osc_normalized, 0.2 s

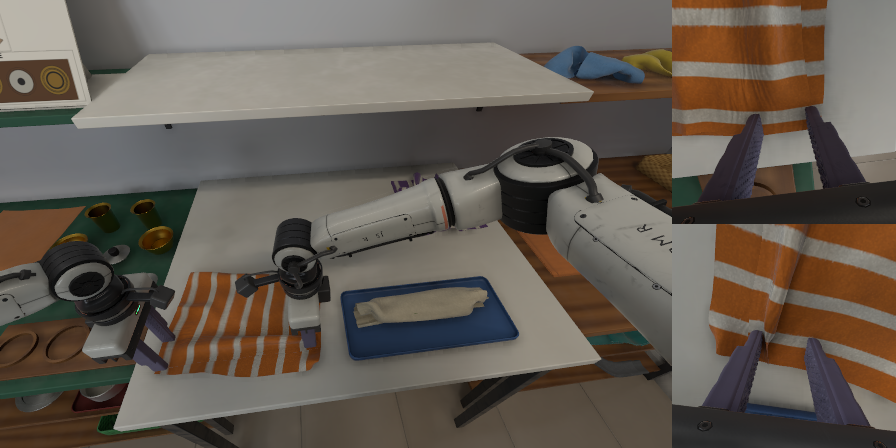R 415 -4 805, -1 0 -100, 100 -4 -1, 44. L 421 279 805, -1 0 -100, -100 3 1, 44. Base. Head -10 45. Camera 150 -14 1368, 70 -12 -71, -17 -99 0

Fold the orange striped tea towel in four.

[-0.019, 0.001, 0.000, 0.000, 0.000, 0.000, 0.31, -0.017, 0.004, 0.001, 0.000, 0.000, 0.000, 0.32, 0.000, 0.000, 0.000, 0.000, 0.000]
